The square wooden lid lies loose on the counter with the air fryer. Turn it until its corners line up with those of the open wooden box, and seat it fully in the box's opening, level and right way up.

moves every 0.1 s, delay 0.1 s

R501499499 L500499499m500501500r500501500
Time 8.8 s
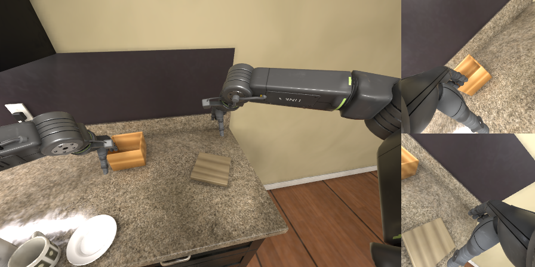C537 R514574366500600500481500598080t513490603i518589604m503590605r489590602l476588586e587529309 L426590340500600500519500402081t513510603i518411604m503410605r489410602l476412586e379542261

R502502500t500501500i500499500r500496500l500497502 L499500501t500494501i500506501m500506500r500506500l500504502
R504507502t500510503i500495502m500497501 L498502504t500489501i500511501m500512500r500512500l500509504
R508515505500500501500t500502501i500498501m500497500r500498500l500499501 L496506510501500500500t500489501i500513501m500512500r500512500
R512524509500500503500t500501501i500498501m500496500r500499500l500499500 L493509516502499500500t500488500i500511500m500512500r500512500
R518534513500499506500 L489512524503499500500t500488500i500511500m500512500r500512500l501507502
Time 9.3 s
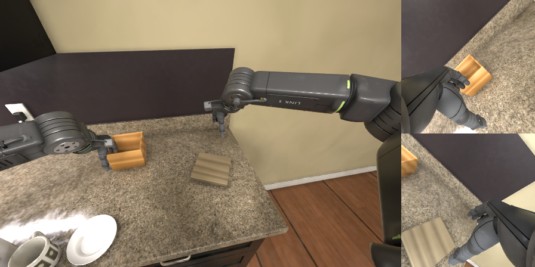C537 R516577368500600500481500598079t513495605i518586605m503587606r490586602l476585587e588530309 L425591343500600500519500402064t513500605i518423606m503422605r490422602l476420589e379542262

R523541516500499510500 L486514530506498499500t500488500i500511500m500512500r500512500l501511502
R528546519500498514500 L483515535508497498500t500488500i500511500m500512500r500512500l500515502
R530547521500498517500 L481515538511496498500t500496500i500504500m500501500r500505500l500509501
R531546522500498520500 L481514539512495498500t500491498i500505499m500502499r500505500l500507500e507511514
R530545522500498521500 L480513539513495498500t500500499i500504500m500503500l500501500
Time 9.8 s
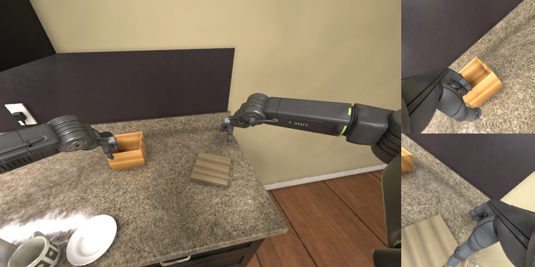C537 R524594374485599499479498598079t512493604i518585606m503585605r490586602l477582589e597542307 L419597355502600508522507403035t513485605i518437606m503437605r490437602l477435592e381547266

R530545521500498521500 L481514537512495498500t500497500r500503500l500503500
R528547520500498518500 L482516535511496498500t500499501m500504500
R524546517501499514500 L485519529509497498500t501488498i500506498m500502499
R517543513 L489520521506498499500t500499500i500501500m500501500
R510535508501501504500e493518505 L493518513t500501500i500499500
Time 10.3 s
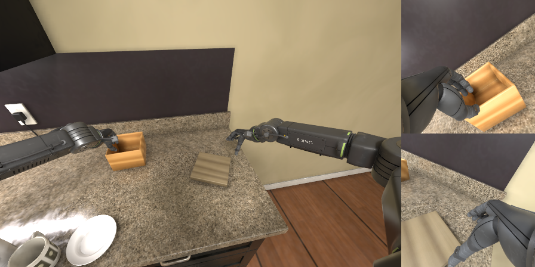C537 R535614384458591496477493597079t513493604i518585606m503585605r490586602l477582589e602557303 L412604372504597523528521407026t513479604i518442605m503441605r490441602l477439592e384552272

R505526503 L496514506
R502516500 L498508502
hold
L500501499
hold
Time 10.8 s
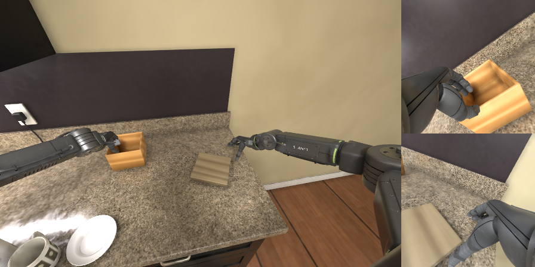C537 R538625386455589497478492597079t513493604i518585606m503585605r490586602l477582589e600562304 L410610376504597526529524407027t513480604i518441605m503441605r490441602l477439592e386556274

hold
hold
hold
L500499498
R499498497 L500498497
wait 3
L500500499
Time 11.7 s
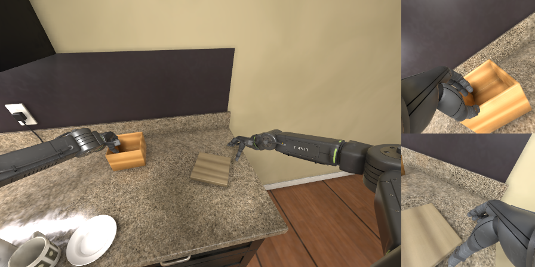C537 R538625386455589497478492597079t513493604i518585606m503585605r490586602l477582589e600562304 L410610376504596526529524407027t513480604i518441605m503441605r490441602l477439592e386556274

L500503499
L500507498
L500514498
L500521498
L500525499e505511506
L500525499t500498500i500502500m500503500r500503500l500503500e505509505
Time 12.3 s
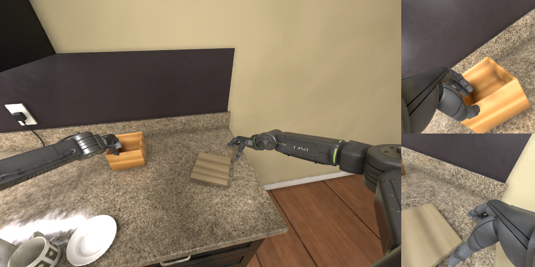C537 R538625386455589497478492597079t513493604i518585606m503585605r490586602l477582589e600562304 L410614376504596526529524407027t513480604i518441605m503441605r490441602l477439592e386558274

L500521499t500496500i500505500m500505500r500505500l500505500
L500515498m500505500r500505500l500505500
Lt500497500i500505500m500505500r500505500l500505500
L500503498t500497500i500505500m500505500r500505500l500506500
Li500505500m500505500r500505500l500506500
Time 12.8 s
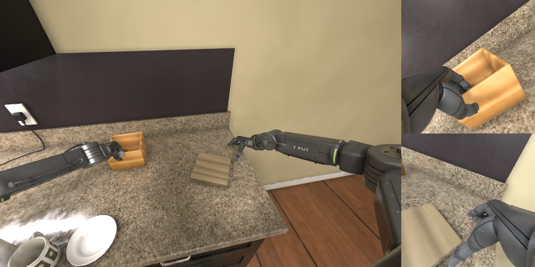C537 R538625386455589497478492597079t513493604i518585606m503585605r490586602l477582589e600562304 L410623376504597526529524407018t513476604i518446605m503446605r490446602l477444592e387562275

Lt500497500i500505500m500505500r500501500l501500500
Lt500497500i500505500m500505500r500499500
Lt500497501i500505500m500506500
Lt499497500i500501499m500500499l500499500
Lt499496500m500499499
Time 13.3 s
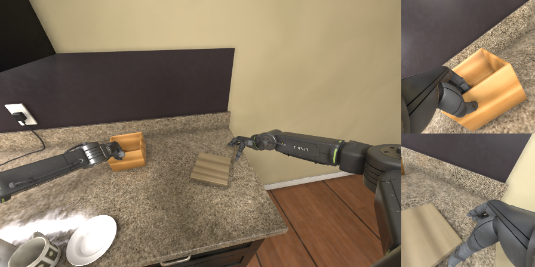C537 R538625386455589497478492597079t513493604i518585606m503585605r490586602l477582589e600562304 L410623376504596526529524407009t513473604i518452606m503452606r490448602l477446592e387562275

L502499498t500498499i500503499m500503499r500501500l499501500
L504499497500499500500t501487496i499510498m500507499r500502499
L508499496500496500500t503478490i499516494m500510496r500504499l500502499
L510499494500493500500t504472486i499518492m501510495r500504499l500503499
L514499493500490500500
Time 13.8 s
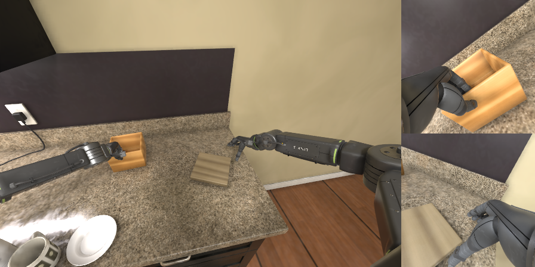C537 R538625386455589497478492597079t513493604i518585606m503585605r490586602l477582589e601562304 L411623375504597526531524408003t513470604i518454606m503454606r489450602l477447592e387562276

L516499492500487500500m501510495r500502499l500501500
L519499491500485500500t504474487r500503499
L521499491501484500500
L521499492500485500500
L518499493500486500500
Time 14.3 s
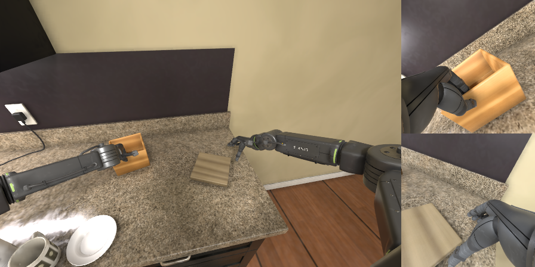C537 R538625386455589497478492597079t513493604i518585606m503585605r490586602l477582589e601562304 L418623372499596526547524415002t512469604i515454605m502454606r489452601l477449591e390564278

L514499494500489500500
L511499495500492500500
L506499497500495500500
L503499498
hold
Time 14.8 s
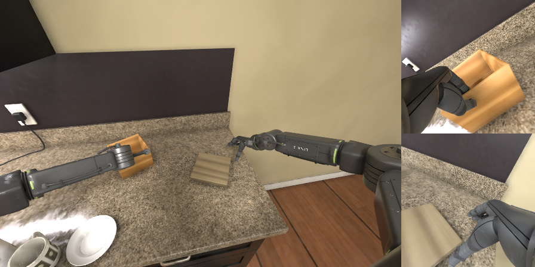C537 R538625386455589497478492597079t513493604i518585606m503585605r490586602l477582589e600562304 L423623370495596526560524424002t512469604i515454605m502454606r489453601l477449591e394566282

hold
Lt503481492i501513494m501508496r500501500
Lt501494498i501504499m500502499
Lt500501500i500499500m500499500r500499500l500499500
Lt500501500i500499500m500498500r500498500l500498500
Lt500501500i499498500m500498500r500497500l500497500
Lt500502500i499498500m500498500r500497500l500497500
Lt500506500i499493500m500493500r500494500l500494500
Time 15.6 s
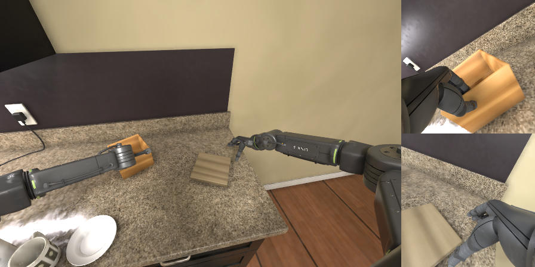C537 R538625386455589497478492597079t513493604i518585606m503585605r490586602l477582589e600562304 L424623370495596526561524424007t512471604i515452606m502452606r489451602l477447591e394566283

Lt501512500i501488499m501489499r500491500l500489500
Lt501515500i502485499m501489499r500486501l500487500
Lt501517500i502483500m501487500r500483501l500483500
Lt500518500i502482500m501482500r500481500l500483498
Lt500518500i501482500m500480500r501482500l500485495
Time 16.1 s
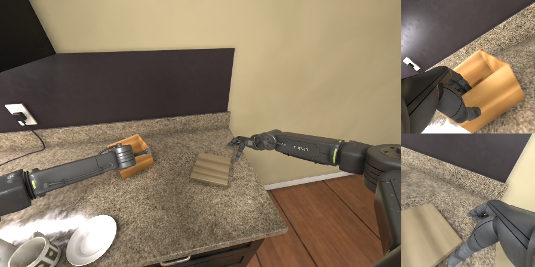C537 R538625386455589497478492597079t513493604i518585606m503585605r490586602l477582589e600562304 L424623370495596526561524424037t513487604i516436605m503439605r489435603l477431592e394566283

Lt500514500i501485500m500481500r501484499l500490496
Lt500509500r500491500
hold
Lr500499500l499499500
L500498498
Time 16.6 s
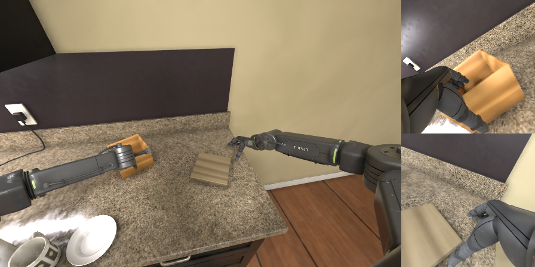C537 R538625386455589497478492597079t513493604i518585606m503585605r490586602l477582589e600562304 L424623370495596526561524424079t512507604i518415605m503415606r489414602l477415587e394566283

L500494498
L501487498e501492503
R499499498 L504477498e500487502
R498499498 L511471497e502485504
R497500497 L527471495500500497500e508485509
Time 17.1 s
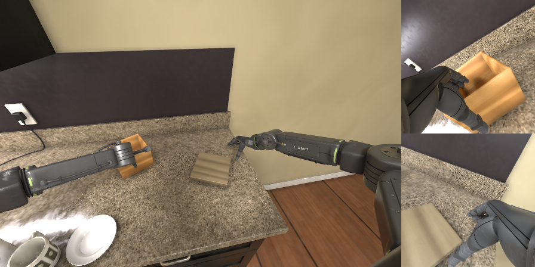C537 R538624386455589497478492597079t513493604i518585606m503585605r490586602l477582589e601562304 L424619370494596526561524424080t512507604i518415606m503415606r490414602l476416588e394563283

R496501497 L542478493499499495500e517482516
R497501497e497500503 L554488492499499493500e525476521
R497501497e497499503 L560495491499499493500e532471525
R498502497 L561503490499500493500e538470525
R497501497 L561505490499500494500e544472525
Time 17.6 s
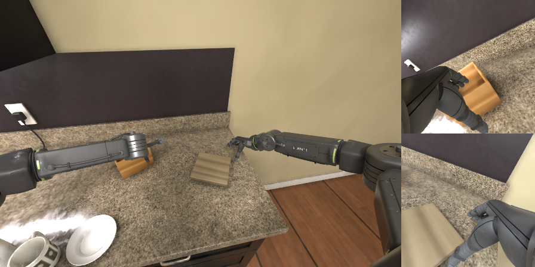C537 R537625385455589497478492597079t513493604i518585606m503585605r490586602l477582589e600561305 L442611368501597525563519425080t512507604i518415606m503415606r490414602l476416588e401554289

R497501497 L560508490499499494500e548474523
R497502497 L559510490499499495500e552478521
R497502498 L559512490500499495500e551491519
R498503498 L558515490500500496500e546505516
R497503498 L556519490500500496500e543517514
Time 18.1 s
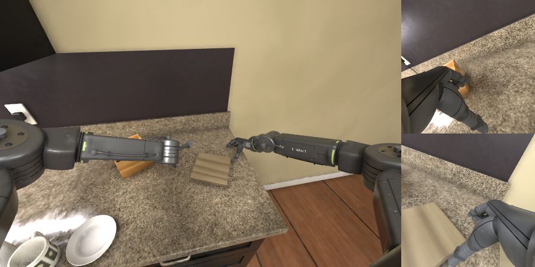C537 R536627385455589497478492597079t513493604i518585606m503585605r490586602l477582589e599562305 L468615364509596525565513425080t512507604i518415606m503415606r490414602l476416588e421544299

R497503497 L552522490499500496500e540521511
R497503497 L543525492
R498503497 L533525493500500498500
R498502498 L520522495
R498502498e498502501 L510517497e509519501
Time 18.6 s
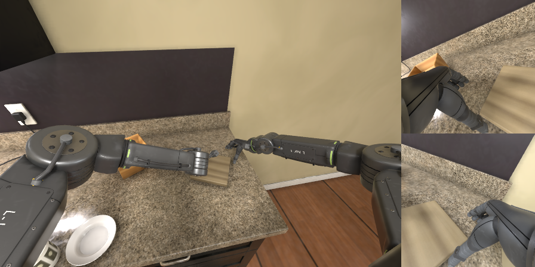C537 R535628384455589497478492597079t513493604i518585606m503585605r490586602l477582589e599562305 L490624361513596524566510425080t512507604i518415606m503415606r490414602l476416588e438551303

Re498502501 L503510498
hold
hold
hold
hold
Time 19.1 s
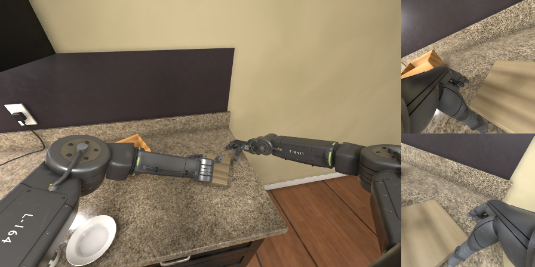C537 R535629384455589497478492597079t513493604i518585606m503585605r490586602l477582589e599563305 L493629360513596524566510425080t512507604i518415606m503415606r490414602l476416588e440556304

R499501498 L499501499
R498504498 L498504499
R497509498 L499510499
R497514497t500501500m500498500r500498500l500497502 L499515499t500497500i500501500m500502500r500503500l500503501e500518499
R498519497t500503501i500497500m500496500r500495500l500495502 L500519499t500495500i500503500m500504500r500505500l500504502e499525498
R498521497m500495500 L500521499t500495500i500503500r500505500l500505502
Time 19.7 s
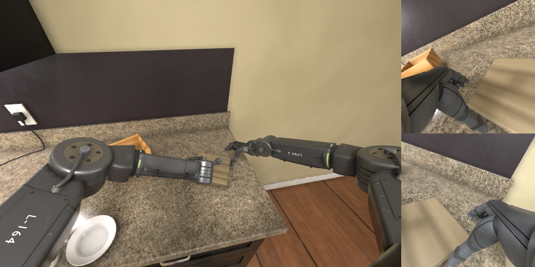C537 R534632384455589497478492597079t513493604i518585606m503585605r490585602l477581589e598564306 L493632361513596524566510425079t513506604i518415606m503415606r490415602l476417588e440559304

R497519498t500502500i500497500m500495500r500495500 L500519499t500496500i500504500m500504500r500505500l500505502
R497515497t500502500i500497500m500495500r500495500l500494501 L500515499t500495500i500503500m500504500r500505500e503518498
R497509497i500496500m500495500r500495500l500492501 L501509500t500495500i500503500m500504500r500505500l500506501e502516498
R496503496t500503500m500495500r500495500 L503504500t500495500i500503500m500505500r500505500l500506501e502514498
R495500496i500497500m500495500r500495500l500495500 L504501501t500495500i500503500m500505500r500505500l500505500e503511498
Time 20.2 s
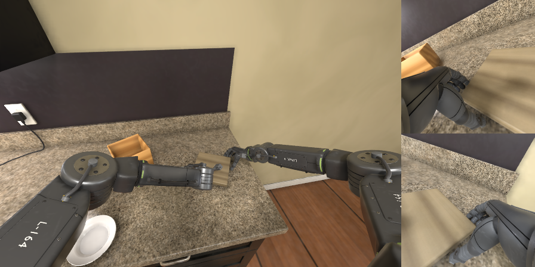C537 R534640384455589497478492597069t513497605i518580606m503578605r490578602l477574591e596568307 L493640361513596524566509425066t513499605i518421606m503421606r490422602l477424591e441568303

R494498495i500497500m500495500r500495500l500495500 L504499501t500495500i500500499m500505500r500505500l500504500e503510498
R494498495t500502500i500502500m500495500r500495500l500495500 L504499501t500496500i500499500m500505500r500505500l500504500e503511498
R494499495500499500500m500495500r500495500l500495500 L503499500t501501500m500505500r500505500l500504500e502510498
Rt501503500m500500499r500495500l500495500 L502499500m500505499r500505500l500504500
Ri501501500r500495500l500495500 Lt503495500i501505500m501501499r500499500l500495500
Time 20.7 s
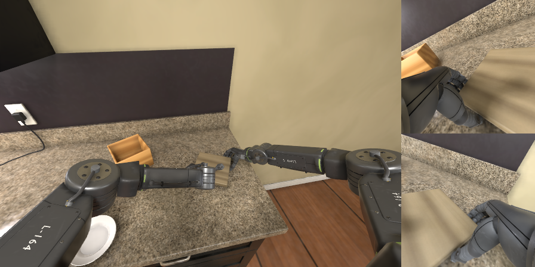C537 R532640383455589498478492597064t511500605i517580605m503572606r490570602l477564592e595568307 L495640362513596524566510425058t510494604i517419605m503428606r490431602l477433592e441572302

Rt502503500m501500500r500495500l500495500 Lt504484500i501509501m501502500
Rt503504500m501500500r500498500l500495500 Lt504475498i501514501m501504500
Rr500501500l500495500 Lt504475497i500515501m500506499
Rt503505500l500495500 Lt506479497i500517501m500509499r500501500l500501500
Rt503506500m500499500l500495500 Lt509481496i500519499m500511498r500504500l500504500
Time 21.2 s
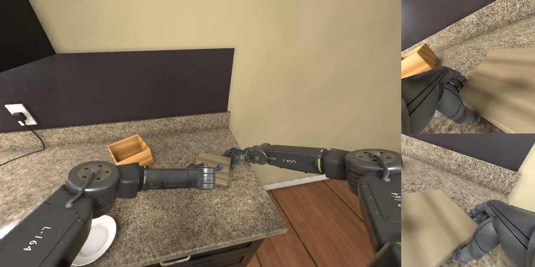C537 R532640383455589497477492597065t510501604i518582605m503575605r489566602l477557592e595568307 L495641362513596524566509425052t508489604i517420605m503428605r490430602l477428592e441573302

Ri500499500m500499500l500495500 Li500519499m501511498l500504500
Rt504507500m501500500l500495500 Lt509482496i500518499r500504500l500504500
Rt505507501r500499500l500495500 L501498500
R496496497t505507501r501500500l500495500 L501495500
R496491497t505507501m500499501l500495500 L501490500t510483497m500507499
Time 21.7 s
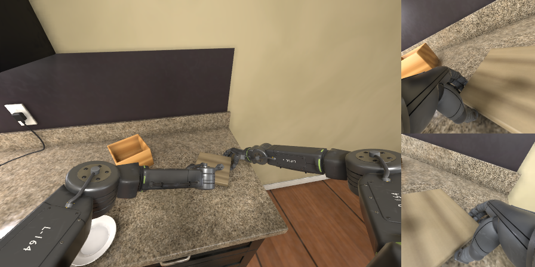C537 R532640383455589497477492597065t508503604i517584605m503577605r489570602l477548592e595568307 L495641362513596524566509425042t507484603i516425605m503433605r490434602l477433592e441573302

R495484497 L500483500e500486503
R493478497m500499500r501500500 L499477499e499477504
R490474497m501500500 L496474499e499469505
R488474497e499486503 L494474500e497469503
R488479497r500500499 L494479501t510483496e498475502
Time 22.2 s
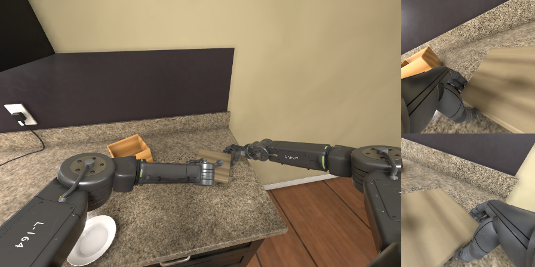C537 R532634383455590497477492597065t507505604i517585604m503579605r489572602l477544592e597564307 L494634361513596524566510425040t508483604i516426605m503434605r490435602l477434592e440566303

R489484498t506509501i501492502m500497500r500503500l498522502 L495484501e499481501
Rt507517499i501487502m500495499l500533499 Le503487501
R494495497t507525497i501483502m501492499r500501500
Rm501492500r500497500 L501497499
Rt508523497i501483502m501492500l501504499 Lt511484496
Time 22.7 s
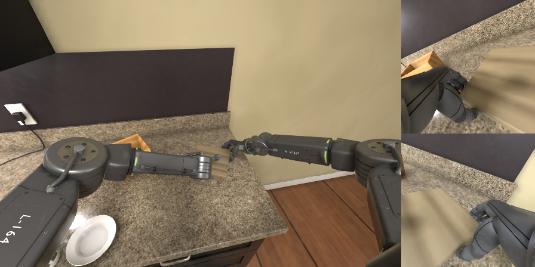C537 R529628383456590497478492597061t505509604i516585604m503579605r489575602l476572592e597561307 L491629362513596524566510425040t508483604i516426605m503435605r490435602l477434592e439558303

Rr500497500
R495498497t510518498r500499500 L501497500
R492495497 L498494500
R488490498 L495489500
R482483498501501501500 L488483501
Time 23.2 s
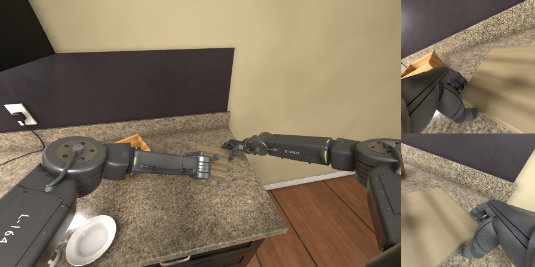C537 R529628383456590497477492597055t503514603i516584605m503578605r489573602l477576591e596561307 L491628362513596524566510425040t508483603i516427605m503435605r490435602l477434592e438557303

R476477498 L482477503500501499500t512484496m500505499
R468473497500503501500 L472472505500503499500
R461470497500505501500 L464469507500506500500
R454470496500507501500 L456469510500508500500e461476488
R450471495500509501500 L451470512499510500500e457479484
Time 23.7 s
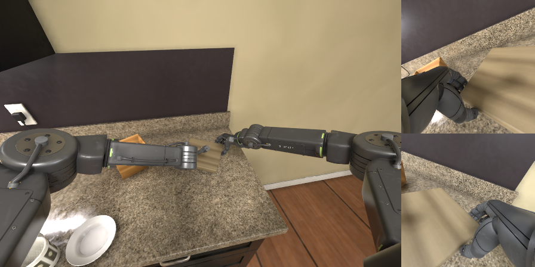C537 R519618383455589499482492598054t503514603i516584605m503578605r489573602l477576591e594557309 L479618364514596523562510423039t509482603i516427605m503435605r490435602l477434592e428551301

R447475494500511502500 L448472513499511500500e455481480
R445478494500512502500 L446475514499513500500e457487479
R444482493500513502500 L445480515500514501500e461489478
R442485493500514502500 L444483516500514501500
R441488492500514502500 L443486517499514501500
